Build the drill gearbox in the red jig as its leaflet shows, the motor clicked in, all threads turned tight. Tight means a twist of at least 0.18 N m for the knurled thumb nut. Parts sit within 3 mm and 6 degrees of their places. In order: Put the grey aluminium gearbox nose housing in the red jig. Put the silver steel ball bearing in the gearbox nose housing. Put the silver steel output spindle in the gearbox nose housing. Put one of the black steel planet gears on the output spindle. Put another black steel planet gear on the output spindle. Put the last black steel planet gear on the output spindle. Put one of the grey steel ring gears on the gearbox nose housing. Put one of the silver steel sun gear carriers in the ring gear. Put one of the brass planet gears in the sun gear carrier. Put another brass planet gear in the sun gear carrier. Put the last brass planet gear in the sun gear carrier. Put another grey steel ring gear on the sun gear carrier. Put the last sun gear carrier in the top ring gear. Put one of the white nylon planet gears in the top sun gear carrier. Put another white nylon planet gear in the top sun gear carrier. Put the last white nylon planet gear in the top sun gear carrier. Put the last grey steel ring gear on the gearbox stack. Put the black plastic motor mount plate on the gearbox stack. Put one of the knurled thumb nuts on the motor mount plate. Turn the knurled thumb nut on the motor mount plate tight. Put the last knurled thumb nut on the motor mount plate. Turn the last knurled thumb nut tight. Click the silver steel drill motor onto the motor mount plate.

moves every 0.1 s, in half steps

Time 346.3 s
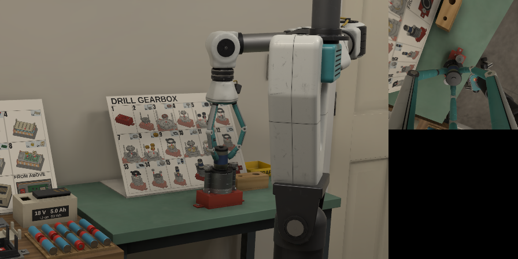C510 R521591663502600503546502411032t500478699i520511699m480511699e605511681

R503496503
R503498503494500503500
hold
R501498499t500511497i481491494m517491494
hold
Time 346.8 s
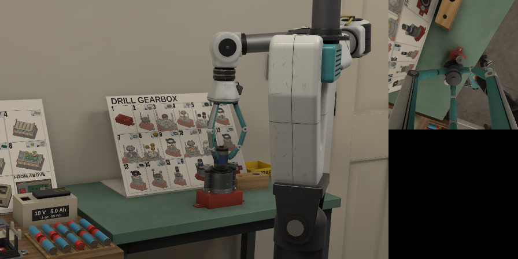C510 R521591663500600500546500411032t500478699i520512699m480511699e607509679

hold
R501502496t500518494i474486489m526486490
R501506496t500521493i470484487m529484488
R501510496i470483487m530484488
R501514496t500522493i469483487m531483487
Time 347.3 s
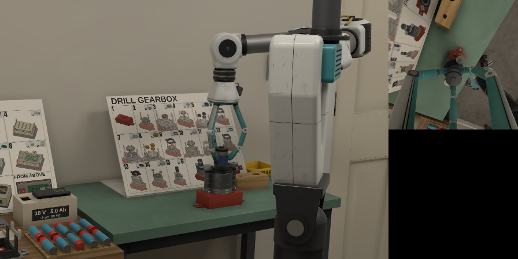C510 R521592663500600500546500411031t500478698i519511698m481511699e607509679

R501518499t500523492i467482486m532483486e501506499
R501522499m533482486
R501526499t500524492i467481486
R500528497
R500528497m532482486
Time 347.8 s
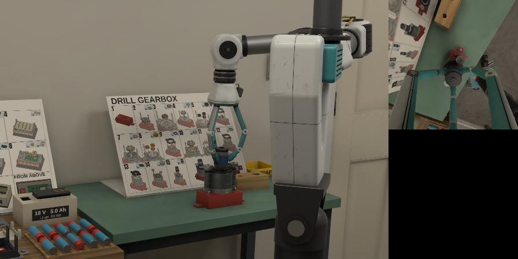C510 R521592663500600500546500411031t500478698i520511698m481510698e607510679

hold
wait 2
R501516499
R501508499
R501502499
R501496499
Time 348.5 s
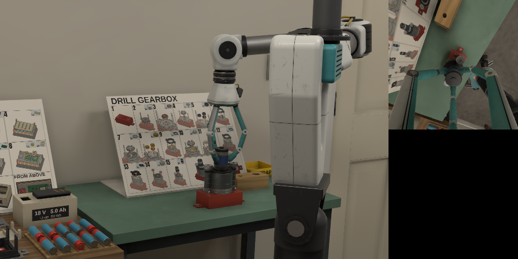C510 R521593663500600500546500411031t500478698i520511698m481510697e608510680

R501492499
R501492499
R501492496
R501492496
hold
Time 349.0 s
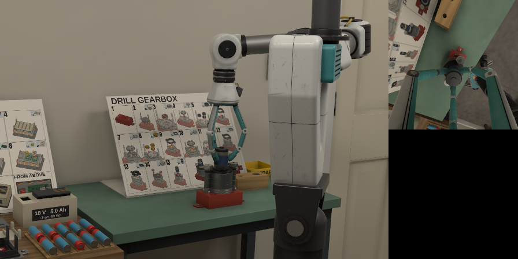C510 R521592663501600500546499411031t500479698i520511699m481511698e607510680

hold
hold
Rt500512496i483490494m517490494
Rt500501500i500500501m500500501
Rt500499500i501501500m499500500
Rt500499500i501501500m499501500
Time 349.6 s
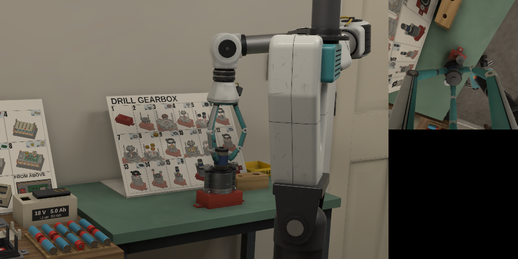C510 R521592663500600500546500411036t500476698i522513700m479512699e607510680

Rt500498500i501501499m499501499
Rt500498500i502501500m498501500
Rt500490500i507504500m492505500
Rt500490501i508505500m491505501
Rt500492501m492505501
Ri503502500
